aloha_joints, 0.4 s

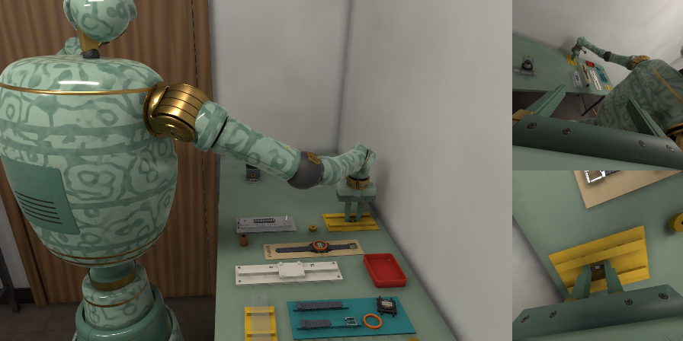R joints 43 50 -31 52 87 -97 -8, 474 -557 818, 0 1 -100, -42 91 0, 24. L joints 36 64 -7 118 -68 94 -55, 350 212 1220, -12 -95 -30, -92 -1 39, 110. Torso joints 361. Base. Camera -622 -736 1499, 82 38 -43, 43 -90 0
[0.633, 1.112, -0.126, 2.052, -1.188, 1.648, -0.961, 1.00, 0.747, 0.874, -0.536, 0.900, 1.525, -1.690, -0.140, 0.22, 0.361, 0.000, 0.000, 0.000]

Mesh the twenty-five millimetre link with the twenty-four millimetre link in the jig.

[0.634, 1.112, -0.125, 2.053, -1.187, 1.648, -0.959, 1.00, 0.756, 0.915, -0.576, 0.956, 1.579, -1.713, -0.104, 0.19, 0.361, 0.000, 0.000, 0.000]
